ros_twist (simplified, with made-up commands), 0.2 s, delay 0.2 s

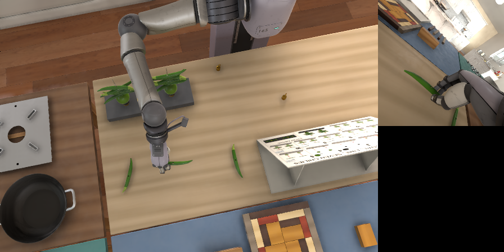R 478 -419 82, 8 6 -99, 97 -23 6, 7, tips 13 29 104, 19 48 105, 5 49 105, -9 35 48. Base. Camera 699 -352 1109, -31 3 -95, 19 98 -3

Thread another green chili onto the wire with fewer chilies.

twist: {linear: {x: -0.178, y: -0.093, z: 0.119}, angular: {x: 0.01, y: 0.00, z: 0.13}}
gripper: {position: 0.000}
thumb: {thumb_x: 0.000, thumb_y: 0.000, thumb_z: 0.000}
index: {index_x: 0.000, index_y: 0.000, index_z: 0.000}
middle: {middle_x: 0.000, middle_y: 0.000, middle_z: 0.000}
ring: {ring_x: 0.000, ring_y: 0.000, ring_z: 0.000}
cmd_vel: {linear: {x: 0.000, y: 0.000}, angular: {z: 0.00}}
